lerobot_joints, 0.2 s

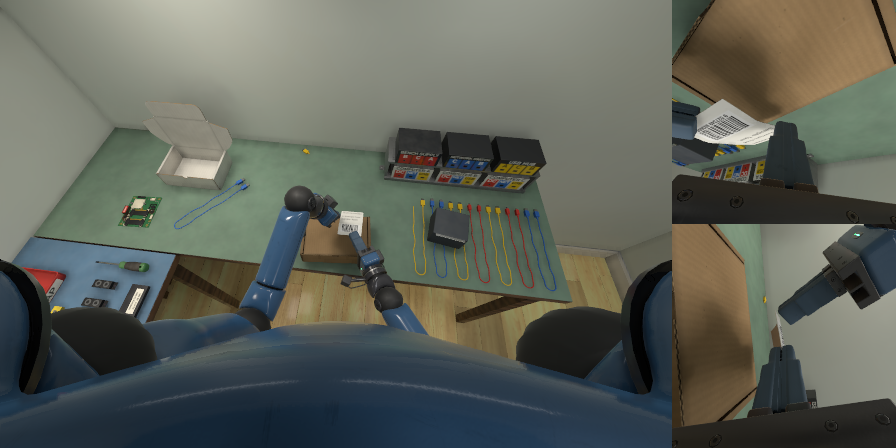R joints -25 -26 100 16 10 74, 441 -58 148, 92 38 -11, 9 5 99, 0. L joints -19 6 103 16 -83 -32, 514 1 153, 31 -39 -87, 79 61 0, 0. Torso joints 774. Base. Head 0 62. Camera 95 -1 880, 47 0 -88, 0 -100 0
{"right_j1.pos": -25.2, "right_j2.pos": -25.6, "right_j3.pos": 99.7, "right_j4.pos": 15.9, "right_j5.pos": 10.2, "right_j6.pos": 73.6, "right_grip.pos": 0, "left_j1.pos": -19.0, "left_j2.pos": 5.8, "left_j3.pos": 102.8, "left_j4.pos": 16.0, "left_j5.pos": -83.1, "left_j6.pos": -31.6, "left_grip.pos": 0, "t1.pos": 773.6, "forward.pos": 0.0, "left.pos": 0.0, "turn_left.pos": 0.0, "pan.pos": 0.0, "tilt.pos": 61.9}

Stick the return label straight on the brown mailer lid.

{"right_j1.pos": -32.5, "right_j2.pos": -22.5, "right_j3.pos": 89.6, "right_j4.pos": 12.8, "right_j5.pos": 23.1, "right_j6.pos": 78.3, "right_grip.pos": 0, "left_j1.pos": -19.0, "left_j2.pos": 5.8, "left_j3.pos": 102.8, "left_j4.pos": 16.0, "left_j5.pos": -83.0, "left_j6.pos": -31.6, "left_grip.pos": 0, "t1.pos": 773.7, "forward.pos": 0.0, "left.pos": 0.0, "turn_left.pos": 0.0, "pan.pos": 0.0, "tilt.pos": 61.9}
